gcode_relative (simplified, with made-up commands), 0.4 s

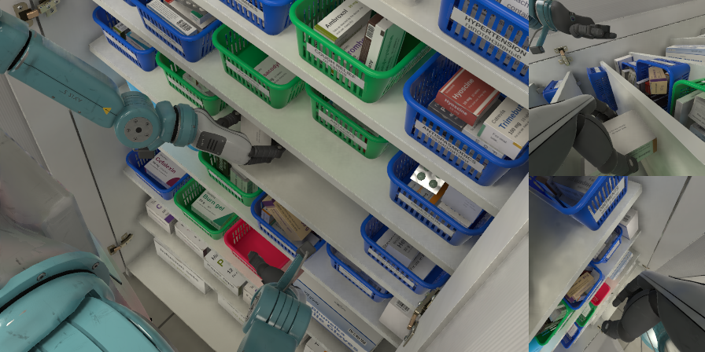R 347 -101 998, 30 83 -46, 25 -54 -80, 17, tips 15 24 124, 16 69 126, 7 44 74. L 504 48 1056, 90 0 -44, 0 100 0, 64, tips 14 -6 124, 20 -85 125, 4 -85 126. Camera 19 -347 1956, 40 32 -86, 67 -74 4

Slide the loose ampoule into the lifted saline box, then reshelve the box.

T1 G91 G1 X0.0 Y0.0 Z0.0 A0.0 B0.0 C0.0 S32.2
T1 M100 (thumb) -0.1 -4.2 0.0
T1 M100 (index) 0.0 3.9 0.0
T2 G91 G1 X0.0 Y0.0 Z0.0 A0.0 B0.0 C0.0 S71.2
T2 M100 (thumb) -1.2 4.7 -0.1
T2 M100 (index) -0.8 -4.7 0.0
T2 M100 (middle) -0.2 -5.3 0.2
